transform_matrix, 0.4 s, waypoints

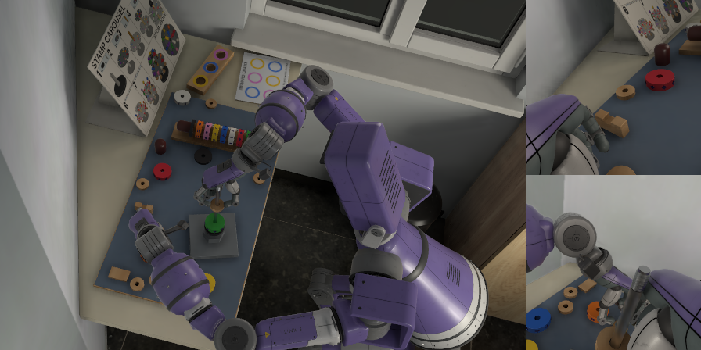R 510 0 182, -9 33 -94, 97 26 0, 19, tips 17 23 107, 17 69 108, 6 45 64, -10 43 56. L 661 30 33, -19 -28 -94, -82 58 0, 27, tips 16 -18 107, 16 -75 108, 6 -44 74, -10 -40 66. Base. Camera 390 740 1539, 2 -54 -84, -97 -21 12
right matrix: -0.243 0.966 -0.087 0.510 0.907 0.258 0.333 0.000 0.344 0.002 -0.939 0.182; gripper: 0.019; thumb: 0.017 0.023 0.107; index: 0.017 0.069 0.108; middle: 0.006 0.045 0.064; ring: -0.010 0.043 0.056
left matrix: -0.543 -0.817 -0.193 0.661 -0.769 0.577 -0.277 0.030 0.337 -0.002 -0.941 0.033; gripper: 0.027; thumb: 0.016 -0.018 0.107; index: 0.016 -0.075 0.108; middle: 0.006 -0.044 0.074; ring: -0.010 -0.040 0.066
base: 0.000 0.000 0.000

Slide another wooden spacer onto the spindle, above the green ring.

right matrix: -0.243 0.966 -0.088 0.510 0.906 0.259 0.334 0.001 0.345 0.002 -0.939 0.111; gripper: 0.003; thumb: 0.017 0.026 0.105; index: 0.017 0.064 0.106
left matrix: -0.543 -0.817 -0.193 0.661 -0.769 0.577 -0.277 0.030 0.338 -0.002 -0.941 0.032; ring: -0.010 -0.040 0.065
base: -0.001 0.001 -0.001
